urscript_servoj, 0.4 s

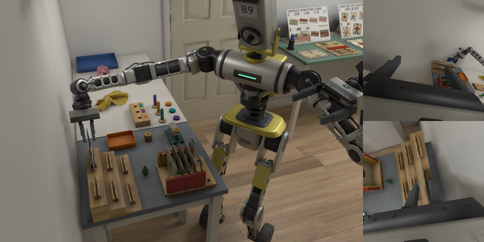R joints 67 53 -46 47 -88 84 -64, 574 -445 187, 33 42 -85, 78 -62 0, 25. L joints 38 53 25 121 -86 86 1, 407 299 500, 76 -61 -23, -62 -78 1, 110. Torso joints 424. Base. Camera 1175 406 919, -69 -47 -55, -56 83 0
servoj([1.1631, 0.9222, -0.8064, 0.8243, -1.5430, 1.4630, -1.1135]) # right
rq_move(198) # right
servoj([0.6698, 0.9258, 0.4396, 2.1174, -1.5079, 1.4970, 0.0174]) # left
rq_move(0) # left
set_torso([0.424])
set_base([0.000, 0.000, 0.0000])

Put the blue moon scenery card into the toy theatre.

servoj([1.1605, 0.9249, -0.8063, 0.8324, -1.5440, 1.4594, -1.1110]) # right
rq_move(255) # right
